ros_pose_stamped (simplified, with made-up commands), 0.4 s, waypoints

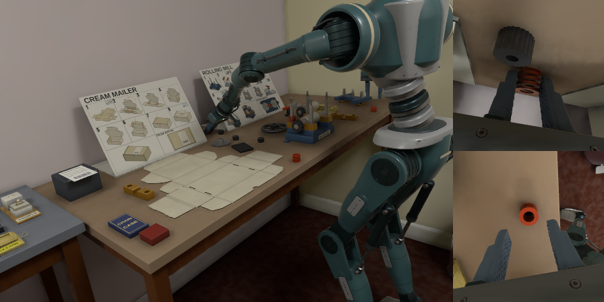R 365 -416 77, -1 0 -100, -96 -29 1, 43. L 728 282 20, 67 21 -71, -30 95 0, 27. Base. Camera -609 1066 471, 79 -51 -34, -57 -81 -10
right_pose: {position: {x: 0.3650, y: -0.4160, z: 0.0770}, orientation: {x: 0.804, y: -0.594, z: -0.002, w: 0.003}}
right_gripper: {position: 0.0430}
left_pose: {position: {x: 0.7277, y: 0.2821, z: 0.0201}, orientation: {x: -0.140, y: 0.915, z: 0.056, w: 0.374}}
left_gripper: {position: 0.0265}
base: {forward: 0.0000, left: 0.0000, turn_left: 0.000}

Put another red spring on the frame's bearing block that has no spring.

left_pose: {position: {x: 0.7242, y: 0.2811, z: 0.0352}, orientation: {x: -0.140, y: 0.915, z: 0.056, w: 0.374}}
left_gripper: {position: 0.0010}
base: {forward: -0.0001, left: 0.0000, turn_left: 0.000}
